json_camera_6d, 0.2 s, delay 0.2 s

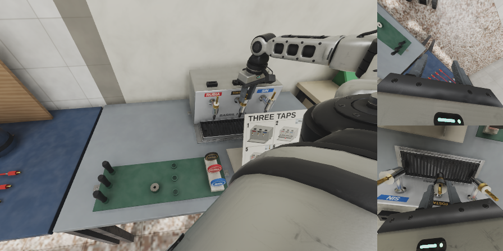R 244 -120 635, 0 68 73, -88 35 -32, 31. L -432 191 75, 0 68 74, -75 48 -45, 61. Base. Head -42 47. Camera 1344, 0 -68 -73
{"right": {"position": [0.244, -0.120, 0.635], "rotation": [0.477, 0.643, -0.599, -0.879, 0.350, -0.324], "gripper": 0.031}, "left": {"position": [-0.432, 0.191, 0.075], "rotation": [0.661, 0.553, -0.507, -0.750, 0.485, -0.450], "gripper": 0.061}, "base": [0.000, 0.000, 0.000], "head": [-0.726, 0.821]}

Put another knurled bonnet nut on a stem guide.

{"right": {"position": [0.243, -0.118, 0.639], "rotation": [0.474, 0.644, -0.600, -0.880, 0.348, -0.322], "gripper": 0.000}, "left": {"position": [-0.432, 0.191, 0.075], "rotation": [0.662, 0.553, -0.507, -0.750, 0.485, -0.450], "gripper": 0.061}, "base": [0.000, 0.000, 0.000], "head": [-0.723, 0.821]}
